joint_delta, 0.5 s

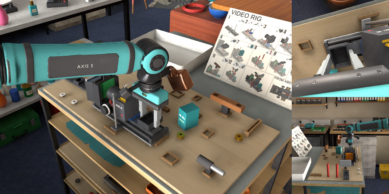R joints 35 -6 107 0 79 -17, 499 -301 75, 0 0 -100, 30 95 0, 49. Base. Camera -151 -637 665, 73 39 -57, 47 -88 -1

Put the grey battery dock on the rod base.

R498500503500496502490 B500500500
